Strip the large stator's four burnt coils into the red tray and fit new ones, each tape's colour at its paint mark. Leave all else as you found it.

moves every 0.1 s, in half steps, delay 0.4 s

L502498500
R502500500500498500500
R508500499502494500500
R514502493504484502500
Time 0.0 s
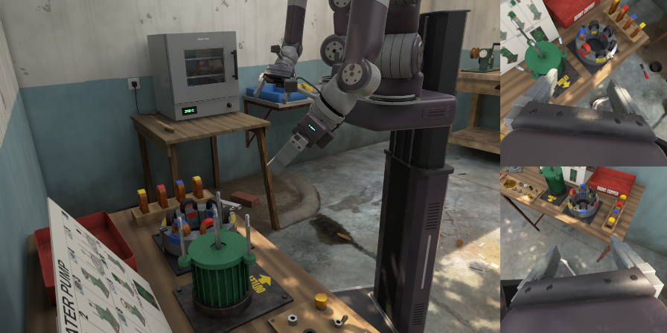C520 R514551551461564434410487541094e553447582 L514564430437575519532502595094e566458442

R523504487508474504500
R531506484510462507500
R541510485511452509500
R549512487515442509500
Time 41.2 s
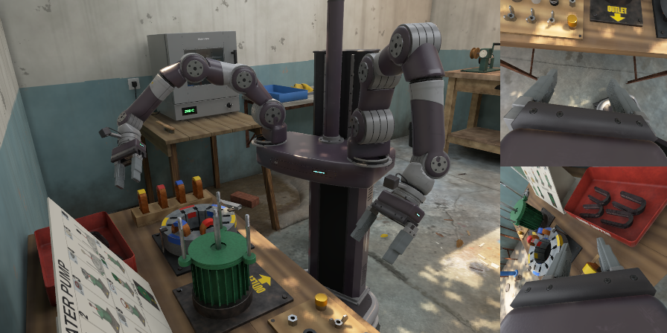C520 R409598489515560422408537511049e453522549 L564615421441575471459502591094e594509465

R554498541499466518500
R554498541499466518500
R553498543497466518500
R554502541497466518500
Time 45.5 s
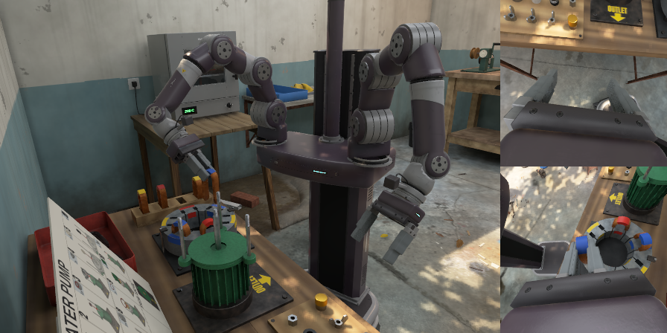C520 R470592480564567462449500414018e474510535 L564615421441575471459502591094e594509465

hold
hold
hold
hold
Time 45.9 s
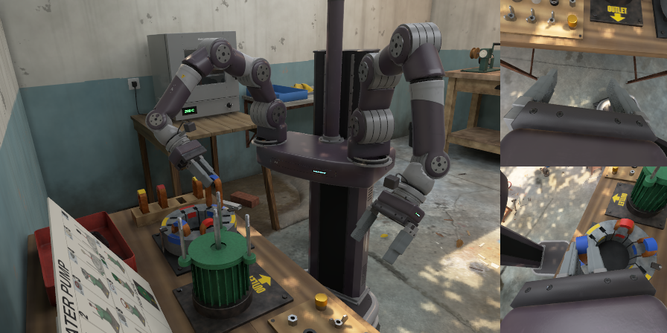C520 R471595479565567463451500413018e474512533 L564615421441575471459502591094e594509465

R500500502
R498502502
R498508502
R500514502
R500520502
R500526502
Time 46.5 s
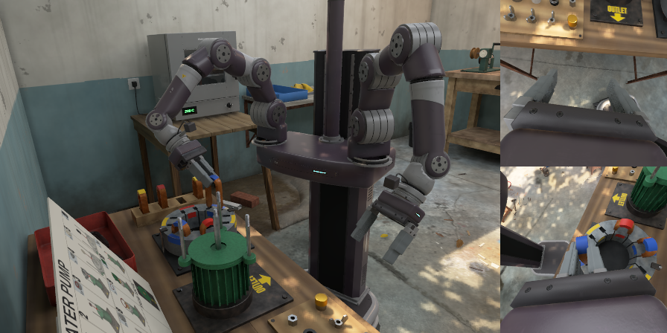C520 R471595478565567464451500413018e473512533 L564615421441575471459502591094e594509465

R500538502
R500546502
R500544502
R500536502
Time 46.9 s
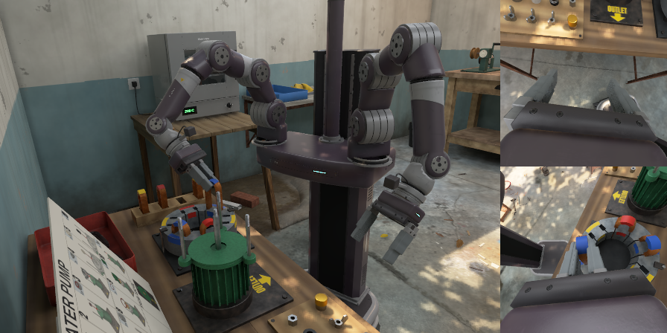C520 R471599478565567464451500413018e472514532 L564615421441575471459502591094e594509465

R502524502
R500516502
R500508504
hold
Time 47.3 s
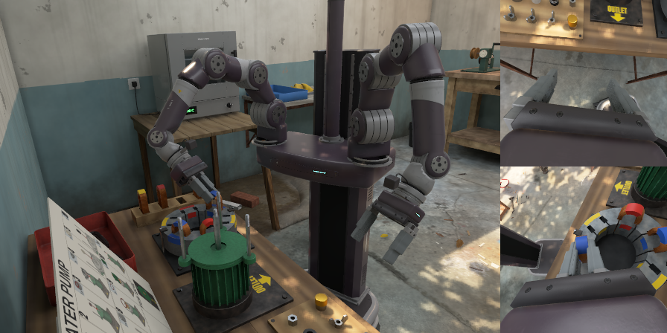C520 R471607478565567464451500413018e469519530 L564615421441575471459502591094e594509465

hold
R502504502502500500531
hold
hold
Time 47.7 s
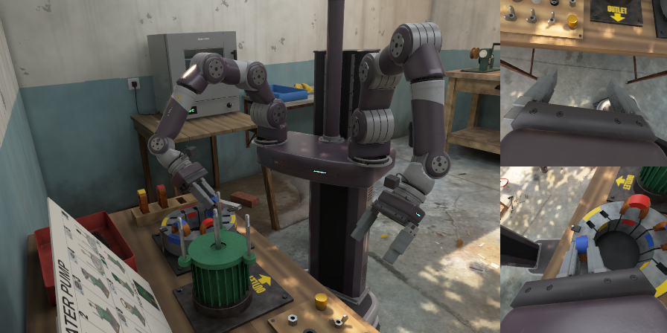C520 R471612478565566463451500413018e468522529 L564615421441575471459502591094e594509465

hold
R502496504
R502480504
R498458502
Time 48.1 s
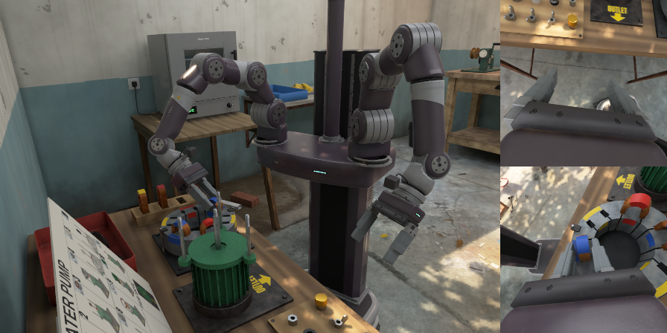C520 R471613478565566464451500413032e468522528 L564616421441575471459502591094e594509465

R490434505500504500500
R475422510498508500500
R445446521498514498500
R414476531498522498500
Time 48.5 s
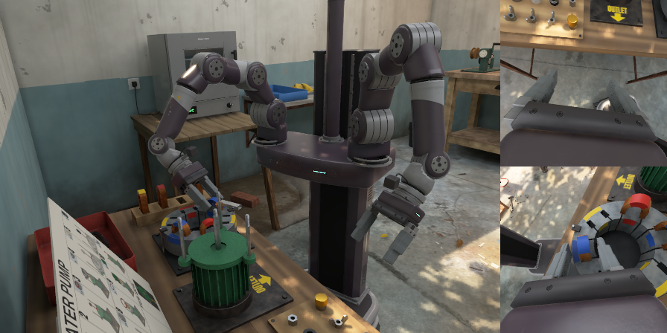C520 R471611479565567464451500413049e468521529 L564615421441575471459502591094e594509465

R400494536500526498500
R396498536500526498500
R398498536498526498500
R398498536498528500500
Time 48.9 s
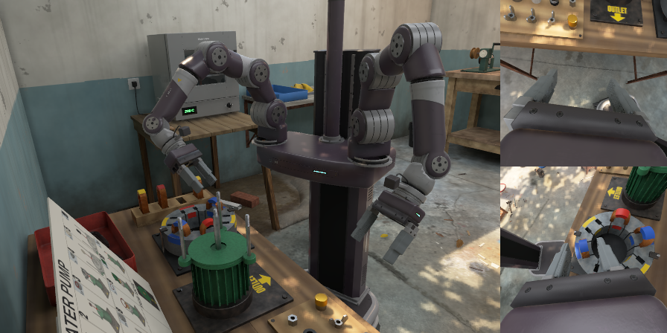C520 R467598480563566460447499415049e470514535 L564615421441575471459502591094e594509465

R400500536498528500500
R398502536498528500500
R406514532498526500500
R418530527498522500500
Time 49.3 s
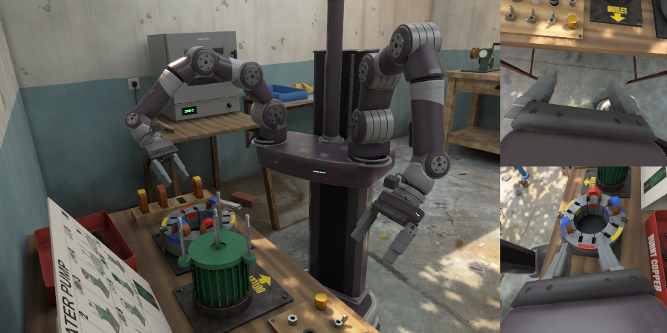C520 R442597488555565447430500428049e460518542 L564615421441575471459502591094e595509465

R451548517498514500500
R482560507
R498554502
R500536500
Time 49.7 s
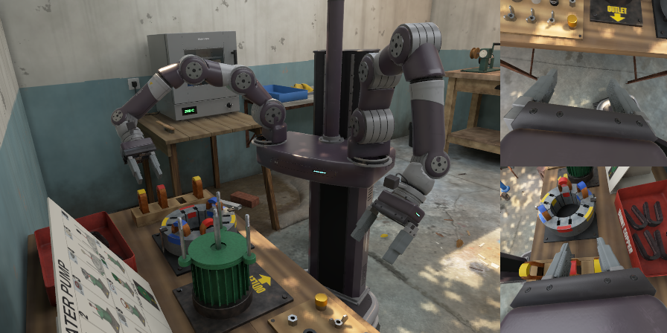C520 R421598495544564437418500443049e451525548 L564615421441575471459502591094e595509465

R502516500
hold
R502498502
hold
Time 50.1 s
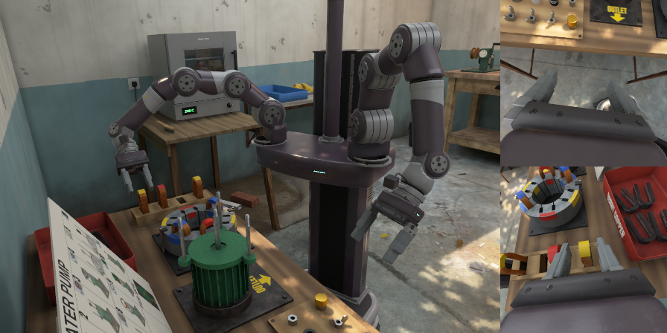C520 R414608497541563434414500448049e446534550 L564615421441575471459502591094e594509465

hold
hold
R500502500500500500460
R500504502500500500460
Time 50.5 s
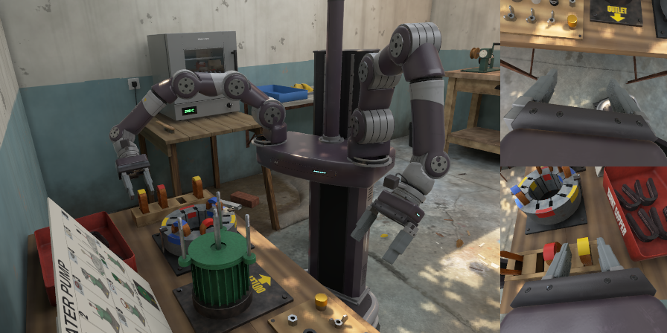C520 R414611497540563434414500448049e445535550 L564615421441575471459502591094e594509465

R502502502500500500468
hold
hold
R502498502
R502486502
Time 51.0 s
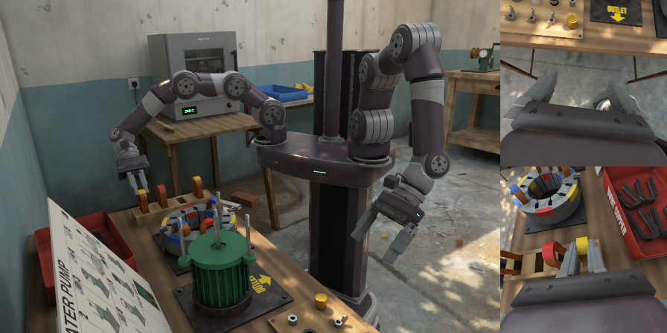C520 R414612497540563434414500448018e445536550 L564615421441575471459502591094e594509465

R502466500
R502436500
R506416496500502500500
R519414481500508500500
R534428462500516500500
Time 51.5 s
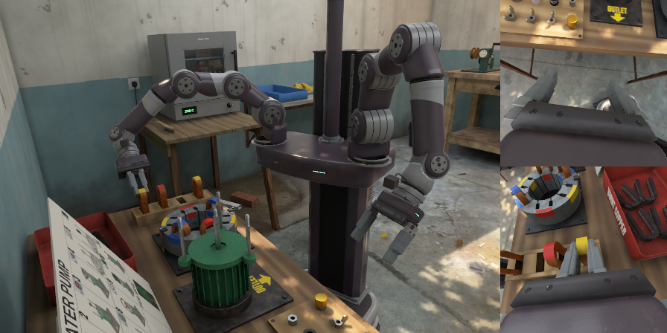C520 R414610497540563434414500449018e445535550 L564615421441575471459502591094e594509465

R550454443498524500500
R558478432498528500500
R563492428498530500500
R565496428500530498500
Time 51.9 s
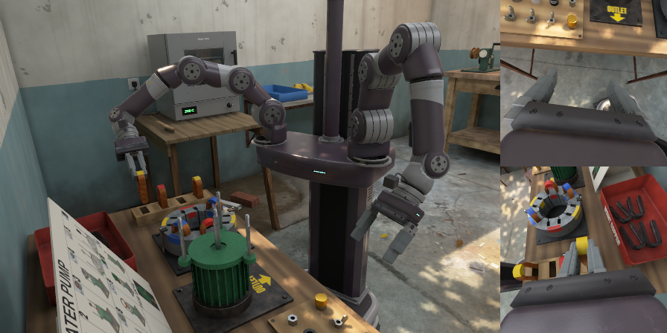C520 R416594494537564432412500453018e451524550 L564615421441575471459502591094e594509465

R565498428500532498500
R563498430500532500500
R558502438500528500500
R549510449498522500500
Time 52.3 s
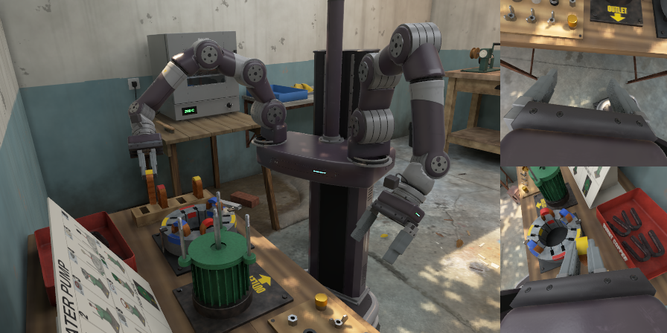C520 R429590479521563425404500473018e465512546 L564615421441575471459502591094e594509465

R530518472498514500500
R510522493
R502514502
R500504502
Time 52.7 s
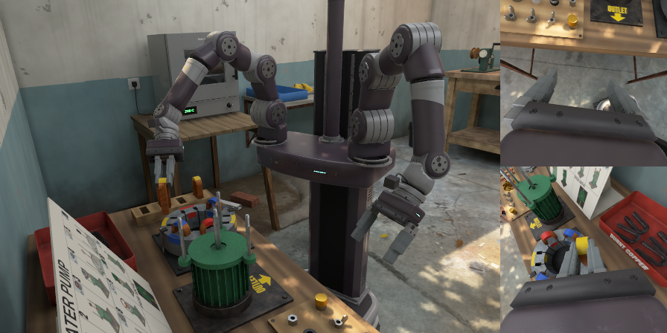C520 R442591464504564423400500495018e478507541 L564615421441575471459502591094e594509465

hold
hold
hold
R498498502
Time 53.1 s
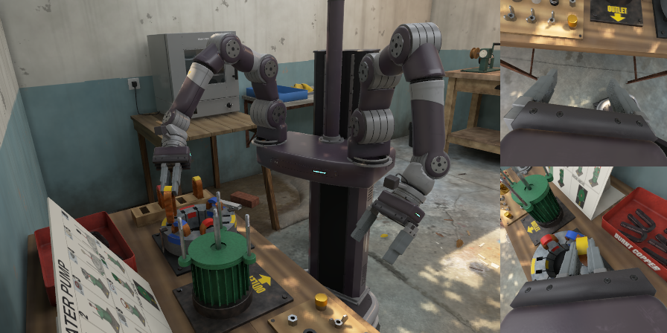C520 R444595462501563423400500499018e480509538 L564615421441575471459502591094e594509465

R496502502
R496508502
R500514502
R502520502
R502528502
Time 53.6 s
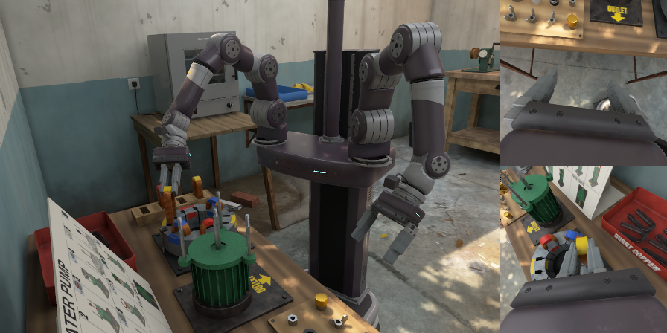C520 R444595462501563423400500499018e480509538 L564615421441575471459502591094e594509465

R500538502
R500546502e481528483
R500542502e481526483
R502534502
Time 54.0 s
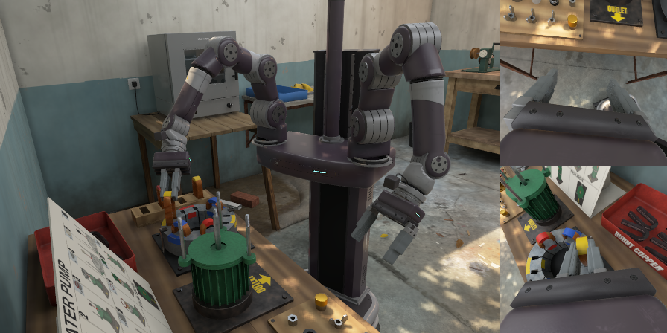C520 R444599462501563423400500499018e479511537 L564615421441575471459502591094e594509465

R502526504
R502516504
R500506502
hold
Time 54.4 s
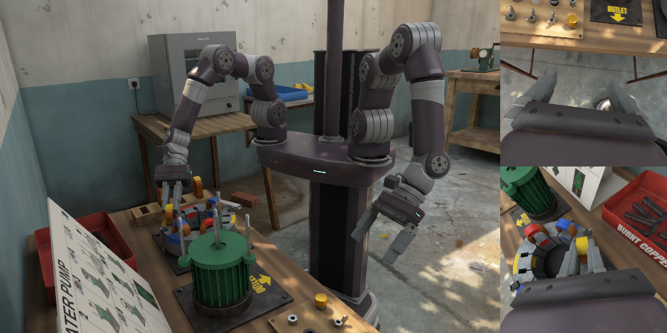C520 R444609461501563423400500499019e475517534 L564615421441575471459502591094e595509465

hold
hold
R500504502502500500531
hold
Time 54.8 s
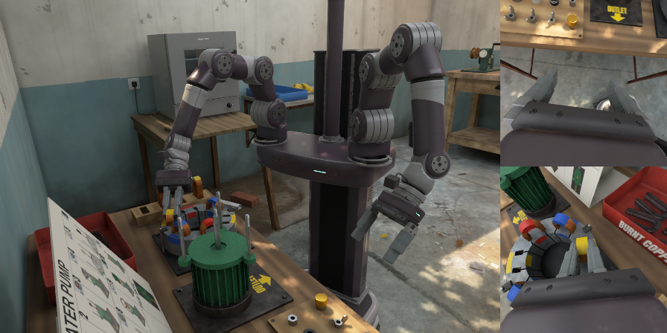C520 R444612462501563422400500499018e473519533 L564615421441575471459502591094e595509465

hold
hold
R502486502
R502468502
R501446508500498500500
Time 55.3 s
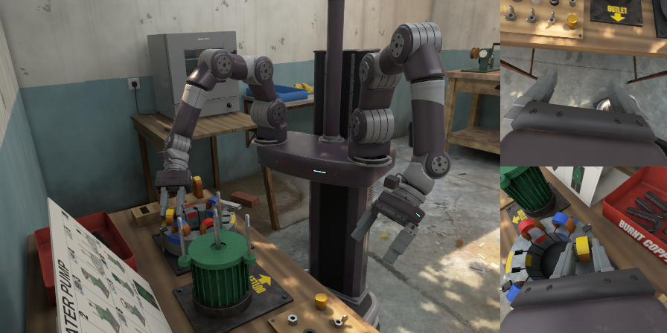C520 R444612462501563422400500498032e473520533 L564615421441575471459502591094e594509465

R505426518500496500500
R507432545500490500500
R511460579502480500500
R516486601502472500500
